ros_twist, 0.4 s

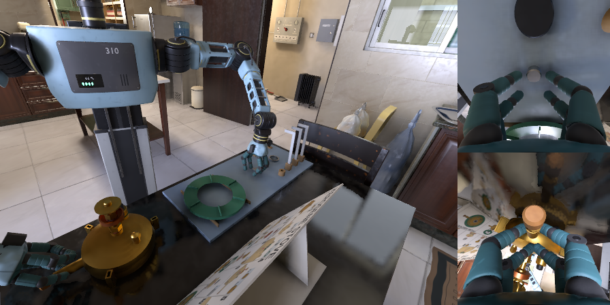R 494 -131 818, -5 78 -63, -88 -33 -34, 15, tips 19 -16 130, 19 15 130, -19 5 130, -19 -5 130. L 272 491 790, 4 -14 -99, 94 34 -1, 35, tips 19 26 131, 19 -25 131, -19 -25 131, -19 25 131. Base. Camera 892 78 1302, -78 37 -51, 40 92 5

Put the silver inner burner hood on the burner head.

right_twist: {linear: {x: 0.000, y: 0.000, z: 0.000}, angular: {x: 0.00, y: 0.00, z: 0.00}}
right_gripper: {position: 0.000}
right_thumb: {thumb_x: 0.000, thumb_y: 0.000, thumb_z: 0.000}
right_index: {index_x: 0.000, index_y: 0.000, index_z: 0.000}
right_middle: {middle_x: 0.000, middle_y: 0.000, middle_z: 0.000}
right_ring: {ring_x: 0.000, ring_y: 0.000, ring_z: 0.000}
left_twist: {linear: {x: 0.001, y: -0.001, z: 0.000}, angular: {x: 0.00, y: 0.00, z: 0.00}}
left_gripper: {position: 0.024}
left_thumb: {thumb_x: 0.000, thumb_y: -0.015, thumb_z: 0.000}
left_index: {index_x: 0.000, index_y: 0.011, index_z: 0.000}
left_middle: {middle_x: 0.000, middle_y: 0.013, middle_z: 0.000}
left_ring: {ring_x: 0.000, ring_y: -0.013, ring_z: 0.000}
cmd_vel: {linear: {x: 0.000, y: 0.000}, angular: {z: 0.000}}
